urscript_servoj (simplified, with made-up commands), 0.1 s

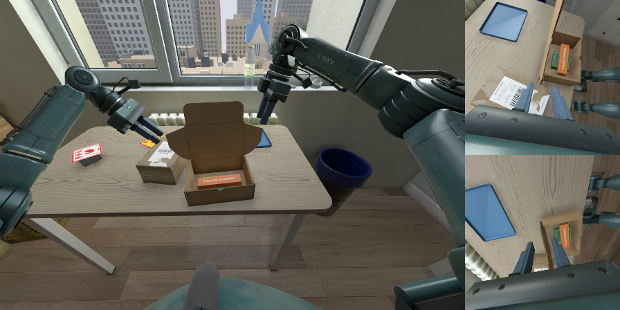R joints 103 30 -83 60 -74 98 -55, 578 -178 232, 1 26 -97, -100 1 0, 34. L joints 73 30 -40 66 93 -100 -57, 576 165 191, 0 -63 -78, -100 0 -1, 34. Torso joints 257. Base. Head -8 38. Camera 114 -12 448, 78 -11 -61, -14 -99 0
right: servoj([1.7904, 0.5160, -1.4500, 1.0464, -1.2946, 1.7174, -0.9633])
right: rq_move(177)
left: servoj([1.2795, 0.5246, -0.7014, 1.1458, 1.6228, -1.7506, -0.9973])
left: rq_move(176)
set_torso([0.257])
set_base([0.000, 0.000, 0.0000])
set_head([-0.1422, 0.6591])

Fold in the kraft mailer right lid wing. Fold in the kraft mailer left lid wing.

right: servoj([1.7502, 0.5266, -1.4571, 1.0884, -1.3062, 1.6754, -0.9417])
left: servoj([1.2436, 0.5071, -0.7107, 1.1592, 1.6024, -1.7119, -0.9992])
set_base([0.000, 0.000, 0.0001])
